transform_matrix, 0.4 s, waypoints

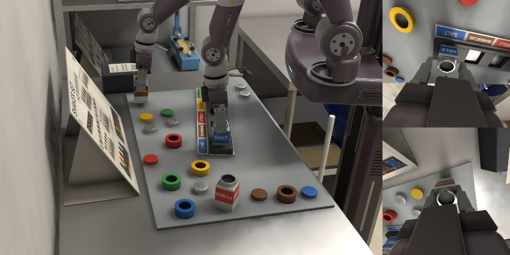R 624 -73 89, 13 2 -99, 16 -99 0, 47. L 351 182 102, -15 -1 -99, 6 -100 0, 66. Base. Camera 377 1403 796, 4 -86 -51, -100 -6 2
right matrix: 0.978 0.164 0.131 0.624 0.163 -0.986 0.018 -0.073 0.132 0.004 -0.991 0.089; gripper: 0.047
left matrix: 0.988 0.060 -0.145 0.351 0.060 -0.998 -0.008 0.182 -0.146 -0.001 -0.989 0.102; gripper: 0.066
base: 0.000 0.000 0.000

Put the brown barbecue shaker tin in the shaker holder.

right matrix: 0.983 0.132 0.130 0.537 0.132 -0.991 0.009 -0.021 0.130 0.009 -0.992 0.110; gripper: 0.037
left matrix: 0.992 -0.090 -0.092 0.342 -0.090 -0.996 0.007 0.268 -0.092 0.001 -0.996 0.144
